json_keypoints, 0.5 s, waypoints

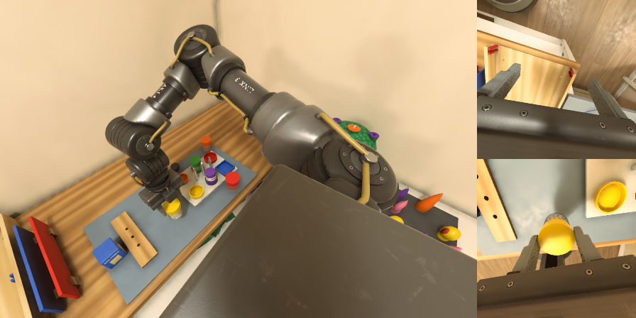R 442 -170 919, 0 1 -100, -1 -100 -1, 54. L 334 476 1081, 0 0 -100, 0 100 0, 110. Base. Head -54 48. Camera 97 -64 1458, 39 -55 -74, -81 -58 0
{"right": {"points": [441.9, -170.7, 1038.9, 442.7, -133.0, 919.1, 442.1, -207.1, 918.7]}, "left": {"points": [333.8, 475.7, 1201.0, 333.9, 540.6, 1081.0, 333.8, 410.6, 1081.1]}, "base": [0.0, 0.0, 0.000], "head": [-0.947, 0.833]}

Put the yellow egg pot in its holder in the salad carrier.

{"right": {"points": [459.0, -274.8, 1034.1, 459.7, -244.2, 914.1, 459.2, -305.0, 914.0]}, "left": {"points": [333.6, 475.9, 1200.8, 333.6, 540.8, 1080.7, 333.6, 410.8, 1080.8]}}
